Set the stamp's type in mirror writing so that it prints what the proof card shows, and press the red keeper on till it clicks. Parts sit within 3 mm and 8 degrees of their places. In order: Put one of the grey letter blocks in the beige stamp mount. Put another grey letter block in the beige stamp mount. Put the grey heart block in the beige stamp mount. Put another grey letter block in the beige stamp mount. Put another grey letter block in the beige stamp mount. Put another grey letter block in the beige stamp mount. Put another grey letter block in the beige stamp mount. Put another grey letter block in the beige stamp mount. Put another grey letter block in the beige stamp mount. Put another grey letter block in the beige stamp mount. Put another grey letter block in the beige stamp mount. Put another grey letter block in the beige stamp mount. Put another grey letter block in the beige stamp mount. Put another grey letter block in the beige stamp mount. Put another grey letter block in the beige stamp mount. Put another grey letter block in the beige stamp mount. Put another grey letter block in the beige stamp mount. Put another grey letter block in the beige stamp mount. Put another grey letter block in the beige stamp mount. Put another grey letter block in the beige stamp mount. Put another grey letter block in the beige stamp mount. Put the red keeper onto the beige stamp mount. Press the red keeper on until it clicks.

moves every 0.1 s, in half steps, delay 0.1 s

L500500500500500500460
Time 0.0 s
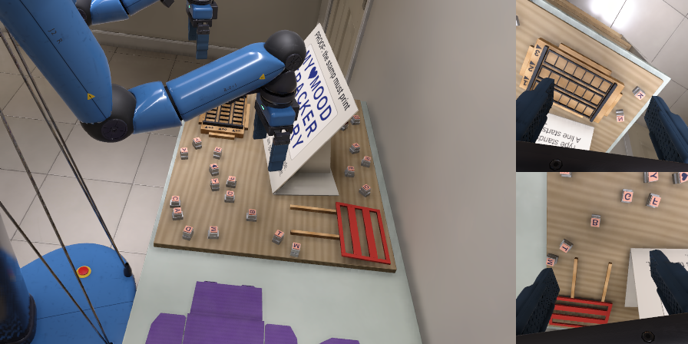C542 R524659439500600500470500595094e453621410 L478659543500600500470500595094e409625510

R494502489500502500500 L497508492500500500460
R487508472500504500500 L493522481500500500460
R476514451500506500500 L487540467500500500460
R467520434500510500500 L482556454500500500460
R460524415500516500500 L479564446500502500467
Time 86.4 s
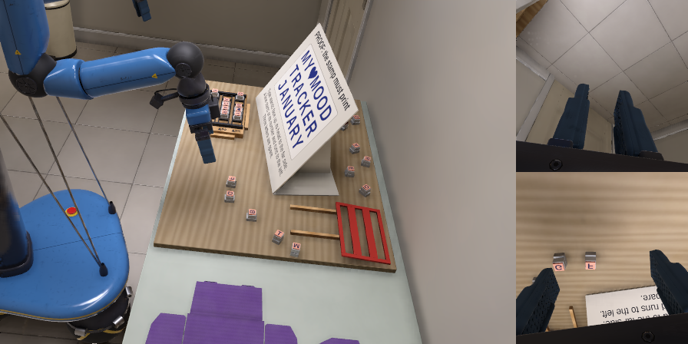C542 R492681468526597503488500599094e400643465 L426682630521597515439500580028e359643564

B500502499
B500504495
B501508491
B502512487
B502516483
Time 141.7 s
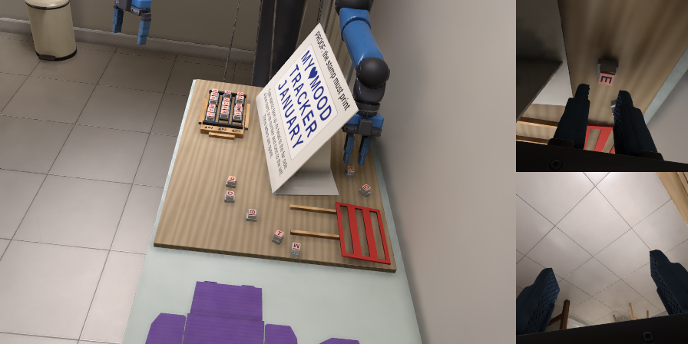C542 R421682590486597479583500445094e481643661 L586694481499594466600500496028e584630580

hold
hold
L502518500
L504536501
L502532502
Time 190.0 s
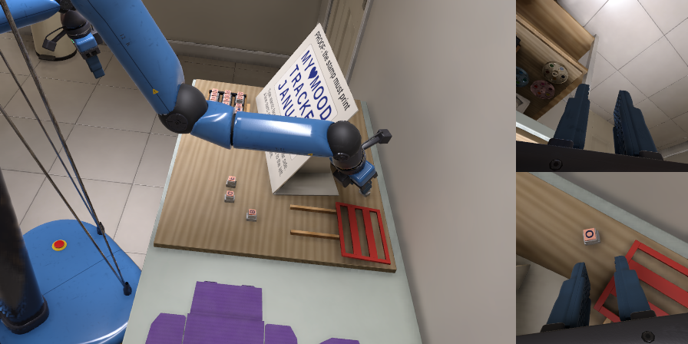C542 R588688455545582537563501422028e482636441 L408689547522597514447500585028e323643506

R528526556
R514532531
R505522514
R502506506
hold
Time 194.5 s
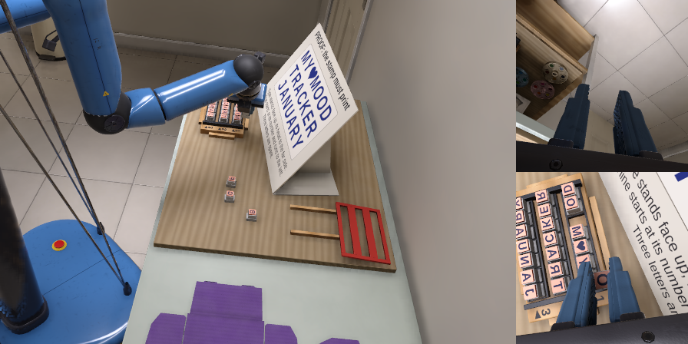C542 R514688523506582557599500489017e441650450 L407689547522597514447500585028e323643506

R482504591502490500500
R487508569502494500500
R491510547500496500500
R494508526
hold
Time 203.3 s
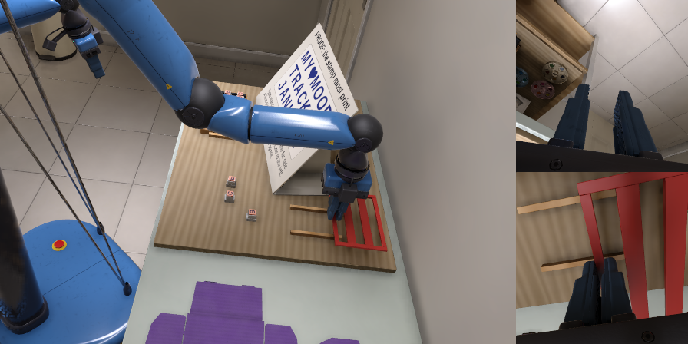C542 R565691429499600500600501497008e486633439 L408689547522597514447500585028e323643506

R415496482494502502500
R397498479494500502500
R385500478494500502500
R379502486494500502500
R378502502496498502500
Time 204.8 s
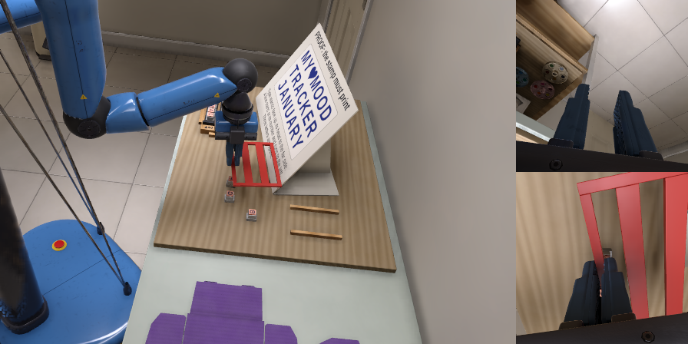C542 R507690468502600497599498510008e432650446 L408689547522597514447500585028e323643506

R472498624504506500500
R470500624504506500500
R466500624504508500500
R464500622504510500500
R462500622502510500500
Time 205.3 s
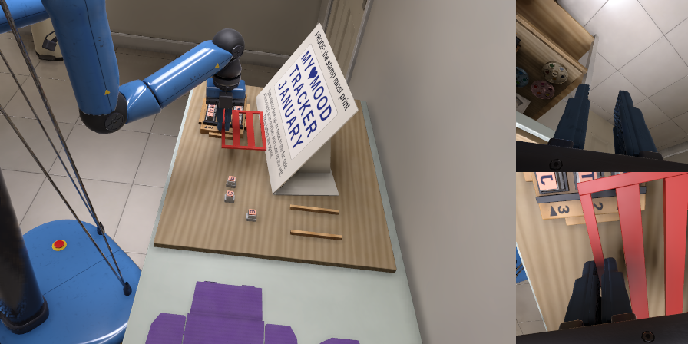C542 R499690502502600499600498505008e439650452 L407689547522597514447500585028e323643506

R462500618502508502500
R465502608502508502500
R472506592500508500500
R480512565
R487518539502502500500
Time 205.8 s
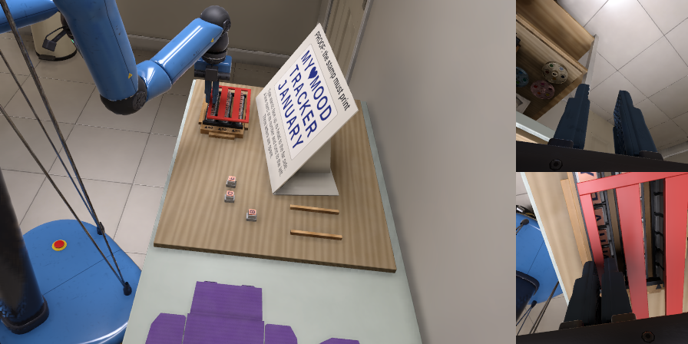C542 R490691532502600499600498496008e446647466 L407689548522597514447500585028e323643506

R493512520
R498504506
hold
hold
R500504500
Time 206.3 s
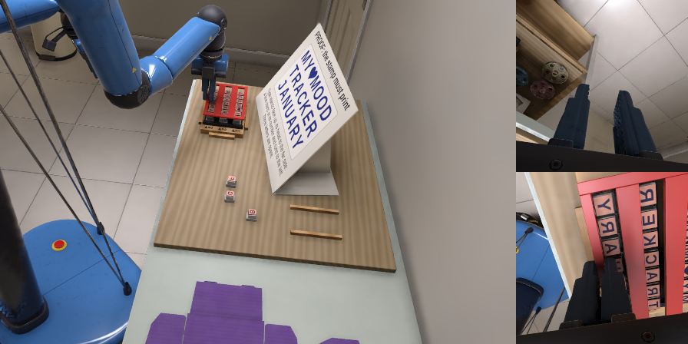C542 R488693537502600500600498496008e446646469 L407689547522597514447500585028e323643506

R500508500
R498508500
R498506500
R500504500
R500504500500500500520
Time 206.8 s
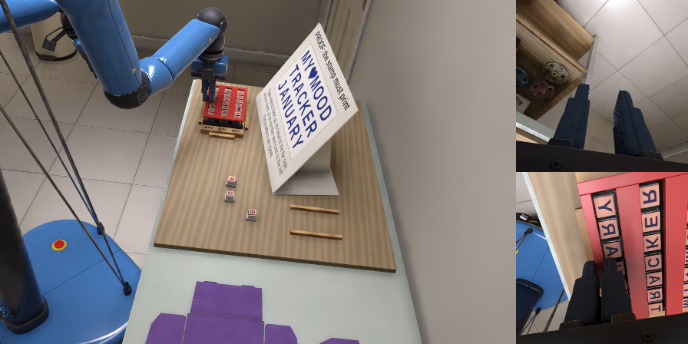C542 R487695537502600500600498496008e446646469 L407689547522597514447501585028e323643506

hold
hold
hold
hold
hold
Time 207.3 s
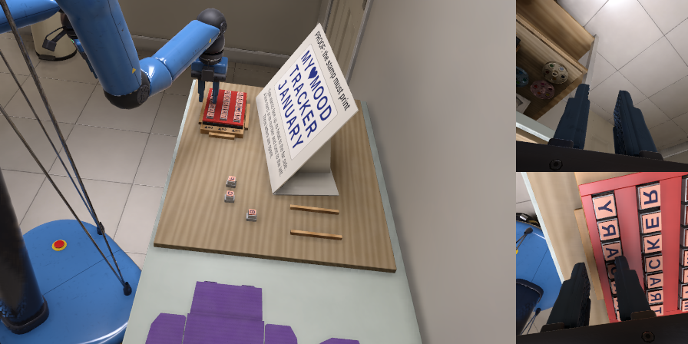C542 R488696537502600500600498496028e446646469 L407689547522597514447501585028e323643506

hold
R500496500
R508492499
R550490495500500502500
R589492494500500504500
R566496496
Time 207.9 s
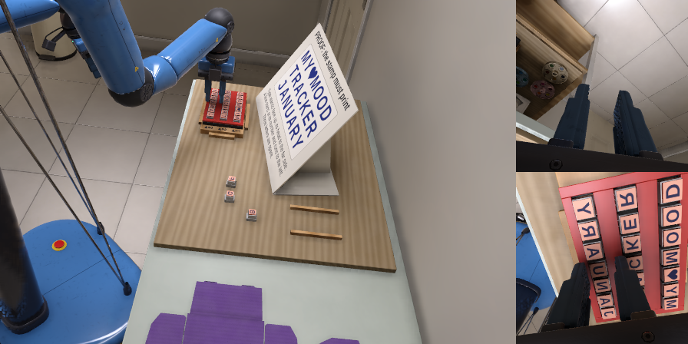C542 R495694536501600500600499496028e448645470 L407689547522597514447501585028e323643506

R524500498
hold
hold
hold
hold
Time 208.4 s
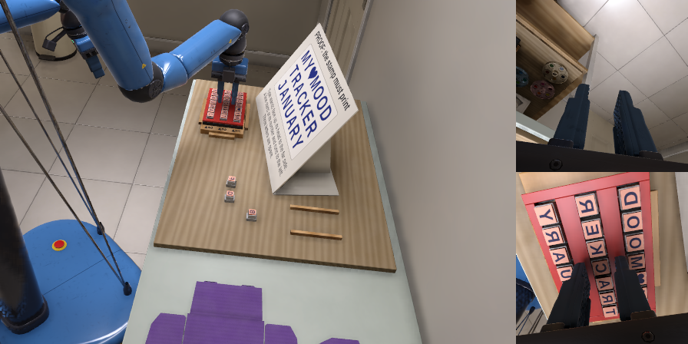C542 R501694536500600500600500496028e453644473 L407689547522597514447501585028e323643506

R500500502
R498500502
hold
hold
hold
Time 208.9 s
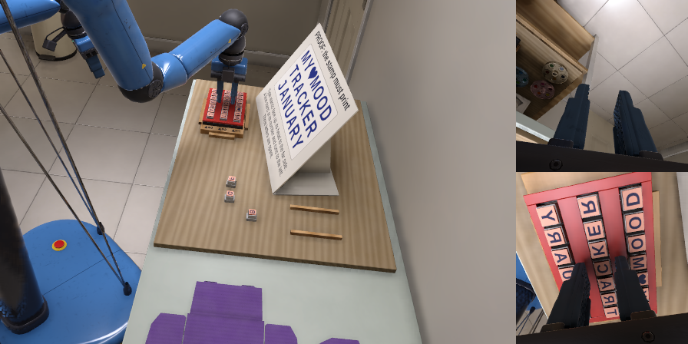C542 R500694536500600500600500496028e453644473 L408689547522597513447501585028e323643506

R500512498
R502524498
R500526500
R500524500
R498522500
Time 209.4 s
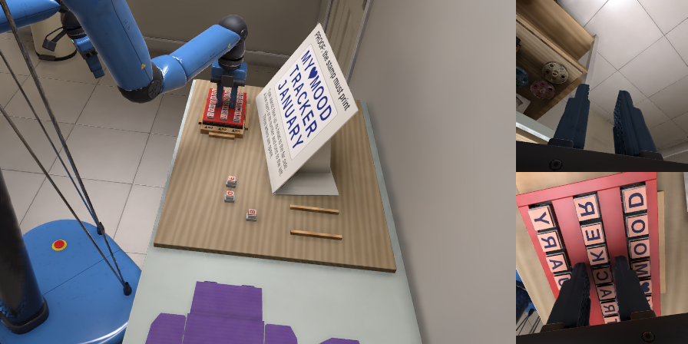C542 R501698536500600500600500496028e453644473 L407689547522597514447501585028e323643506

R498528498500500500500
R498530498
R500526498
R500516498
R500504500
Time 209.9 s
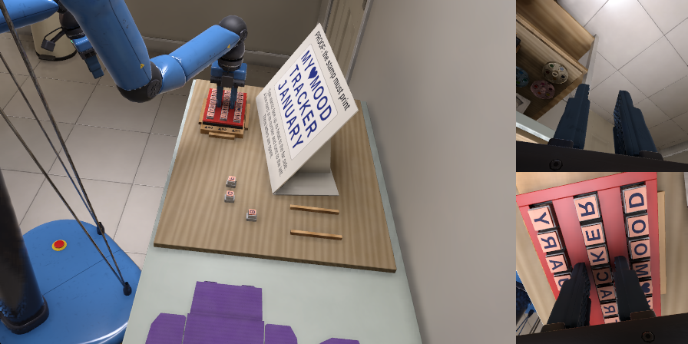C542 R500698536500600500600500496028e453644473 L407689547523596514447501585028e323643506

R500500500
R500498500500500500472
R500496500
hold
hold
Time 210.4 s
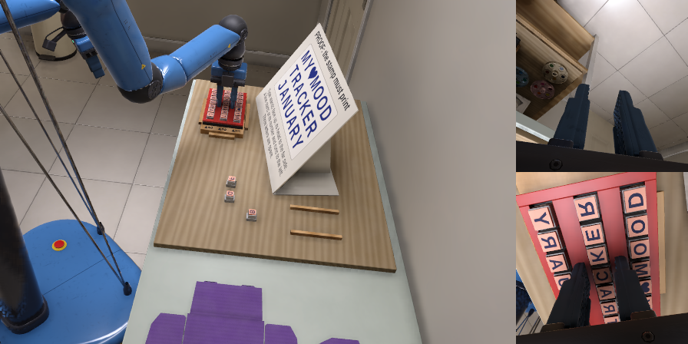C542 R501698536500600500600500496028e453644472 L407689547522597514447501585028e323643506

hold
hold
hold
hold
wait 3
R500498500
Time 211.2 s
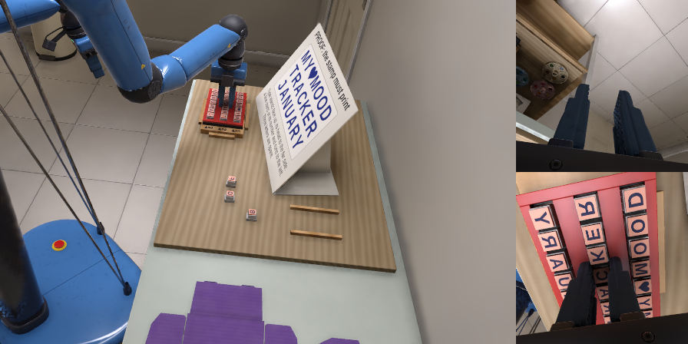C542 R501698536500600500600500496017e453644472 L407689547522597514447501585028e323643506

R500494500
hold
hold
hold
R498498500
R498500500500500500511
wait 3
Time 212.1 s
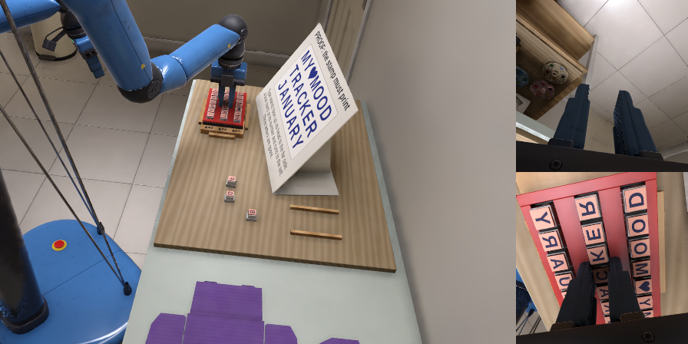C542 R500698536500600500600500496017e453644472 L407689547522597514447501585028e323643506

hold
hold
R500498500
R500486500
R500470500500500500532
R500464500
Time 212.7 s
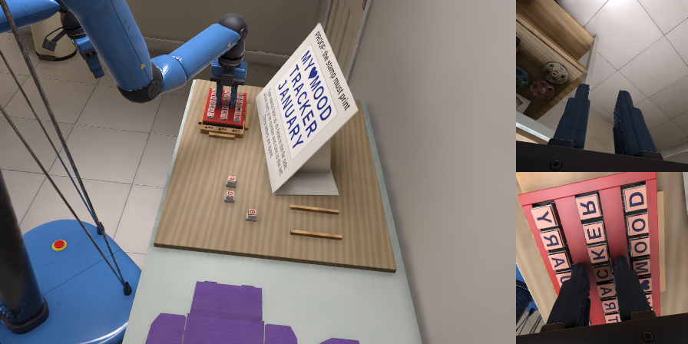C542 R500696536500600500600500496028e453644473 L407689547522597514447501585028e323643506

R496462498502500500500
R481456489506500500500
R461452477512500499500
R438456466518500499500
R421464455524500500500
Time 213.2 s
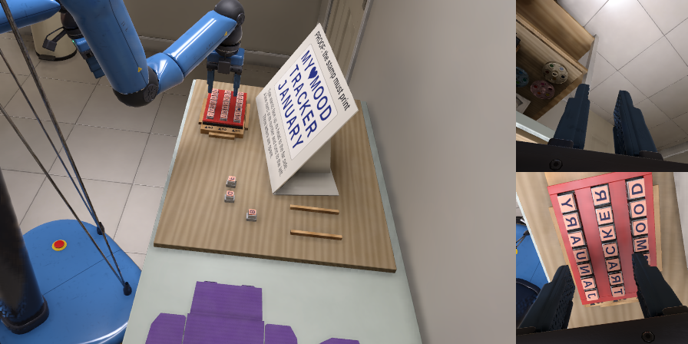C542 R496685534500600505600500496060e449646469 L408689548522597513447501585028e323643506

R411470450526500500500
R411474450526500500500
R421478457524500500500
R434482466518500499500
R450488475512500501500
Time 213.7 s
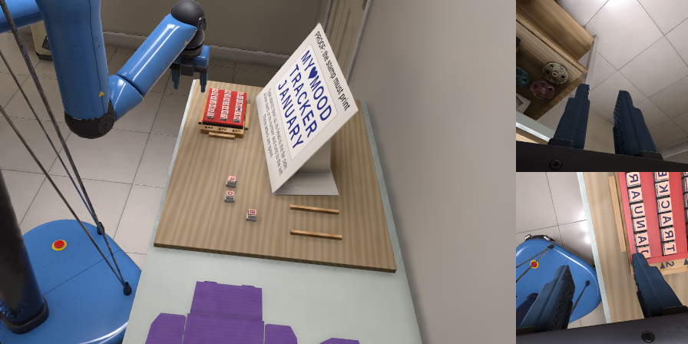C542 R474676521502596529600500495060e431650443 L407689547522597513447501585028e323643506

R463492482
R481494489502500500500
hold
hold
hold
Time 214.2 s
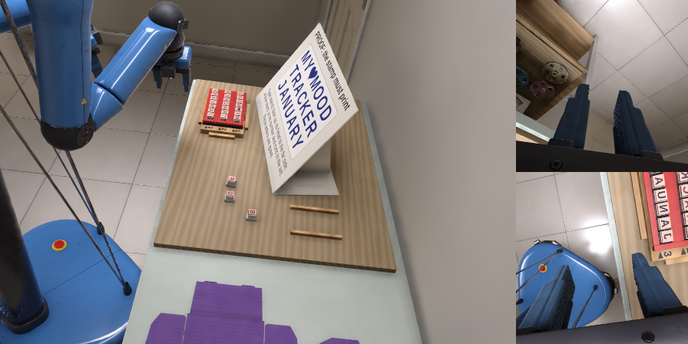C542 R465674517502594534600500495060e425649434 L407689547522597514447501585028e323643506

hold
hold
hold
hold
hold
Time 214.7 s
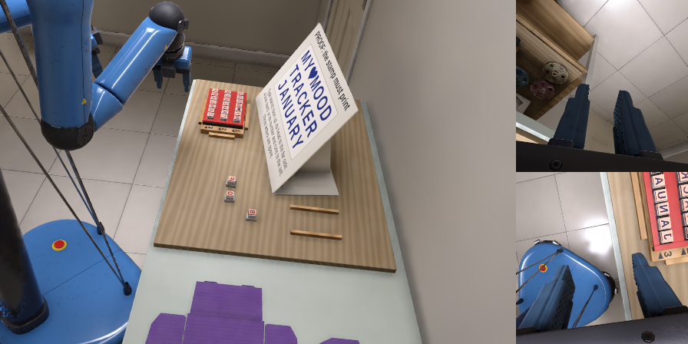C542 R465674517502594534600500495060e425649434 L407689547522597514447501585028e323643506

hold
hold
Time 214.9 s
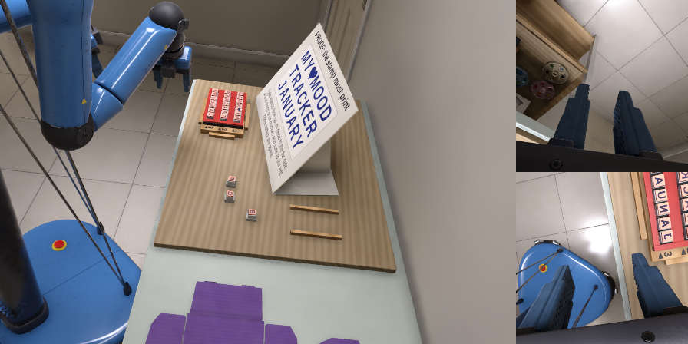C542 R465674517502594534600500495060e425649434 L407689547522597514447501585028e323643506

R500500500
done
